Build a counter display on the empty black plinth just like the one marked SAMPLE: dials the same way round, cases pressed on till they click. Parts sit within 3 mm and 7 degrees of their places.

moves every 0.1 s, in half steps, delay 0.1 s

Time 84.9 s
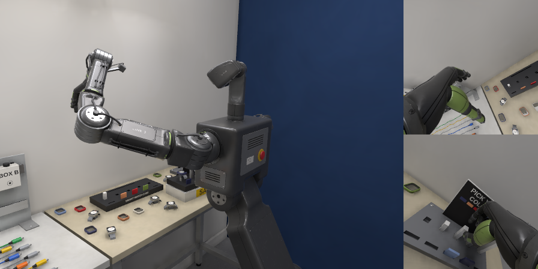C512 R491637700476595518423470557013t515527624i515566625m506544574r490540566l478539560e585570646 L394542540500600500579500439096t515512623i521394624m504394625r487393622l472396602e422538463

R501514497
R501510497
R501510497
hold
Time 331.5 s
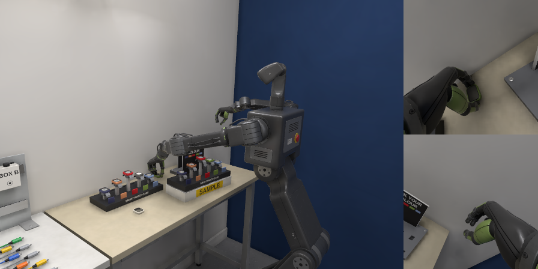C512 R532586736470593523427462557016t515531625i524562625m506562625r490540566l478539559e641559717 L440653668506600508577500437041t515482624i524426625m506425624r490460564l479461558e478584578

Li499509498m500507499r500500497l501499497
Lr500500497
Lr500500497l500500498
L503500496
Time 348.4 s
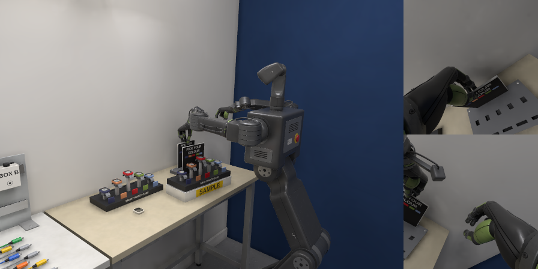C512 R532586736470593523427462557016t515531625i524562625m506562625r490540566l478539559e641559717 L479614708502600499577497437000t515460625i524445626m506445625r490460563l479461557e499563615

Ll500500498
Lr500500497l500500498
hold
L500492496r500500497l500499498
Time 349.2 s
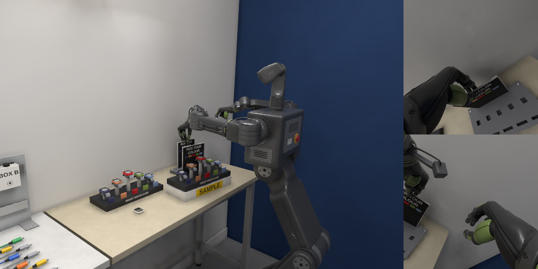C512 R532586736470593523427462557016t515531625i524562625m506562625r490540566l478539559e641559717 L479610708502600499577498437000t515460625i524445626m506445625r490460558l479460552e499561615

L500474496
L500480496t501484494r500499499l500499499
hold
hold
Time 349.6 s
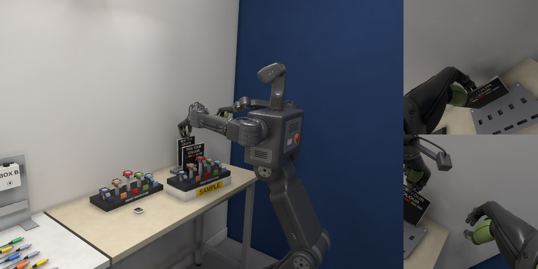C512 R532586736470593523427462557016t515531625i524562625m506562625r490540566l478539559e641559717 L479607708502600499577497437000t515460625i524445626m506445625r490459556l478458551e499559615

Lr500498499
hold
L500488496
L498476492
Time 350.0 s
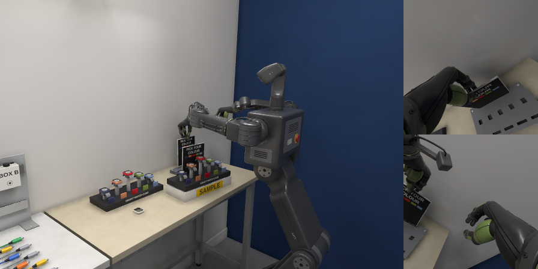C512 R532586736470593523427462557016t515531625i524562625m506562625r490540566l478539559e641559717 L479606708502600499577497437000t515460625i524445626m506445625r490457556l478458550e499559615

L494466488
L489462479
L478462466
L471462457
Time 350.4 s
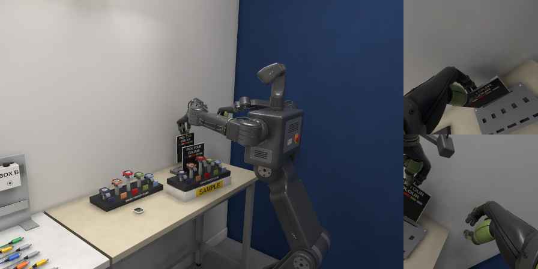C512 R532586736470593523427462557016t515531625i524562625m506562625r490540566l478539559e641559717 L477599704502600499577498437000t515460625i524445626m506445625r490457556l478458550e496555611

L463468447
L457476439e458486445
L452482435501500502500e457488443
L452484435e462492443
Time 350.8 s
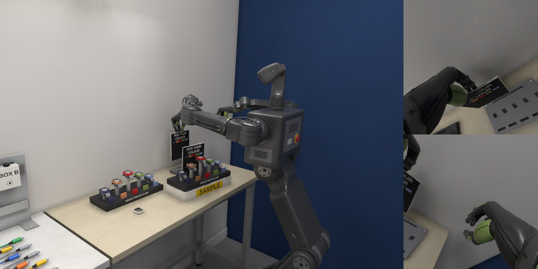C512 R532586736470593523427462556016t515531625i524562625m506562625r490540566l478539559e641559717 L467594693501600499577499437000t515460625i524445626m506445625r490457556l478458550e486552599

L454490434
L452492433
L452496433
L452498433
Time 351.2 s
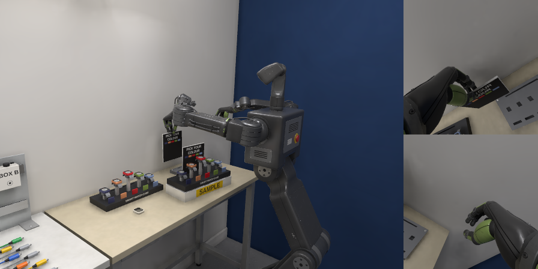C512 R532586736470593523427462557016t515531625i524562625m506562625r490540566l478539559e641559717 L457593679501600499577499437000t515460625i524445626m506445625r490457556l478458550e478552586

L452498433
L452496433503500501500e479500443
L452496433
L452496430
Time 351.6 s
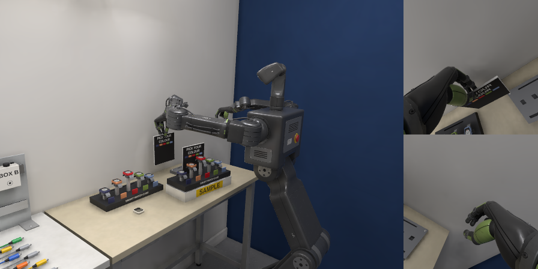C512 R532586736470593523427462557016t515531625i524562625m506562625r490540566l478539559e641559717 L446592665500600501577500437000t515460625i524445626m506445625r490457556l478458550e474553572

L453498432
L452498433
L452498433
L452498433e497504450
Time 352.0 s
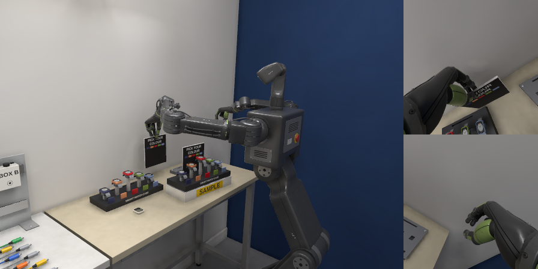C512 R532586736470593523427462557016t515531625i524562625m506562625r490540566l478539559e641559717 L436593651500600500577500437000t515460625i524445626m506445625r490457556l478458550e472555560

L452496433501502502500e497502452
L452496433e499502455
L452498433
L452498433
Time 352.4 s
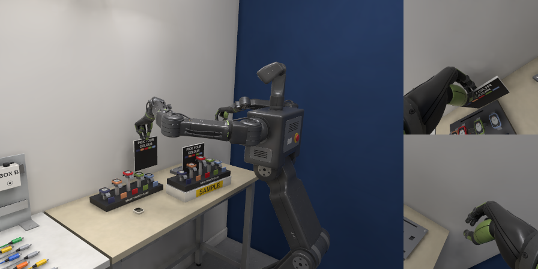C512 R532587736470593523427463557016t515531625i524562625m506562625r490540566l478539559e641559717 L425593637500600501577501436000t515460625i524445626m506445625r490457556l478458550e472556550

L452498435
L452500435
L454502434501500502500
L454504434
